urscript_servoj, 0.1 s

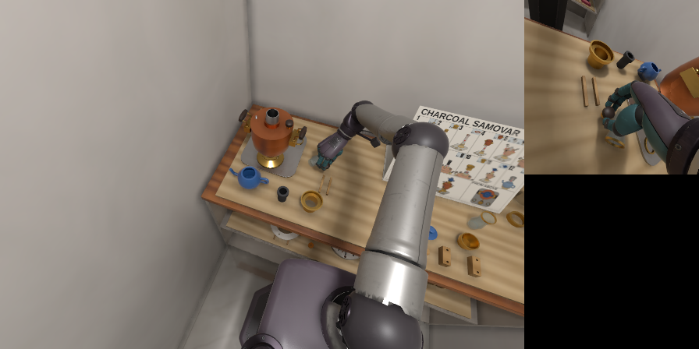R joints 3 81 24 47 1 82 -138, 587 122 59, 0 0 -100, -81 59 0, 20, tips 15 30 124, 24 65 125, 7 64 125, -9 41 57, -21 39 52. Torso joints 748. Base. Camera 7 178 858, 48 18 -86, 35 -94 0
servoj([0.0560, 1.4117, 0.4122, 0.8123, 0.0158, 1.4341, -2.4048])
rq_move(203)
set_thumb([0.015, 0.030, 0.124])
set_index([0.024, 0.065, 0.125])
set_middle([0.007, 0.064, 0.125])
set_ring([-0.009, 0.041, 0.057])
set_little([-0.021, 0.039, 0.052])
set_torso([0.748])
set_base([0.000, 0.000, 0.0000])

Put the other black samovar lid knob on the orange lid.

servoj([0.0557, 1.4101, 0.4124, 0.8124, 0.0160, 1.4355, -2.4039])
rq_move(242)
set_thumb([0.017, 0.045, 0.120])
set_index([0.023, 0.057, 0.123])
set_middle([0.006, 0.057, 0.122])
set_ring([-0.010, 0.043, 0.056])
set_little([-0.021, 0.040, 0.052])
set_base([0.000, 0.000, 0.0002])
